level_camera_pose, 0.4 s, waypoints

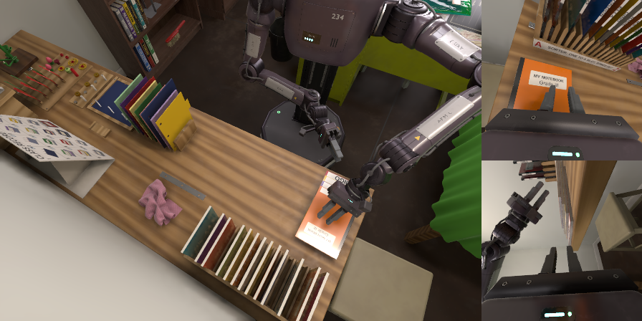R 297 922 444, 26 0 -97, 0 100 0, 20. L 205 865 204, -58 69 -42, -79 -36 50, 24. Base. Camera 950, -7 90 43, 100 8 0
R574730361526500403500600500020 L551716301442569458421464550024 B500500500

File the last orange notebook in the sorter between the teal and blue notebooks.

R576731357 L552725301442569458421464550024
